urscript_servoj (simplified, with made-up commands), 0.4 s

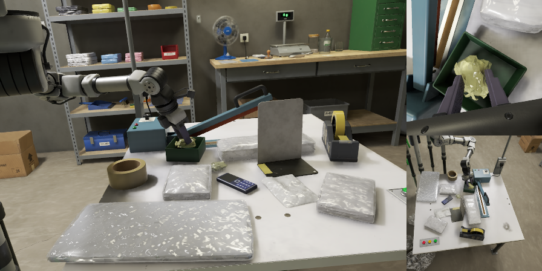R joints -74 77 98 133 127 82 -54, 671 42 63, 41 3 -91, -10 -99 -8, 34. Torso joints 600. Camera 161 -727 375, 58 75 -32, 78 -62 -6
servoj([-1.2997, 1.3481, 1.7101, 2.3297, 2.2107, 1.4370, -0.9418])
rq_move(176)
set_torso([0.600])

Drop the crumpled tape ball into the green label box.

servoj([-1.3027, 1.3263, 1.7589, 2.3046, 2.2585, 1.4058, -0.9346])
rq_move(83)
